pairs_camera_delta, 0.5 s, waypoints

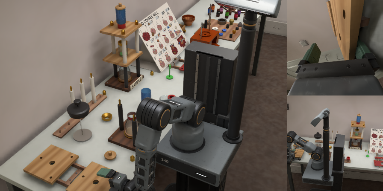R -159 353 1470, -85 -10 52, 19 86 48, 94. Base. Camera 2006, -3 -82 -57

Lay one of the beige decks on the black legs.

position x=+0 y=+0 z=+0 grip=-52 | base forward=+0 left=+0 turn_left=+0.0
